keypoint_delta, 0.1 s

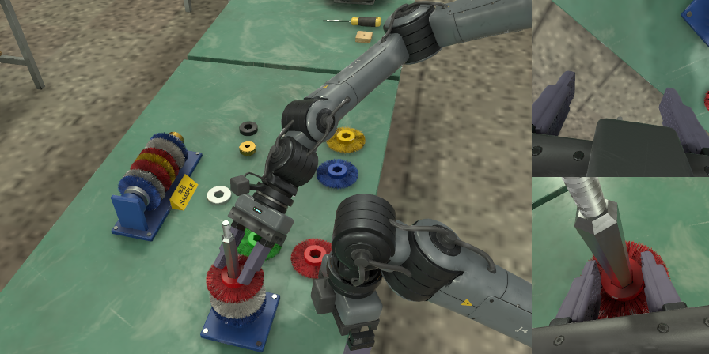R -98 702 542, -52 60 -61, -76 0 65, 44. L 61 661 391, -12 99 -3, -23 0 97, 94. Base. Camera 850, -4 67 74, 100 6 0

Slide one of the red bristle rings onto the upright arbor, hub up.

R500510500513501489487500511 L500500500
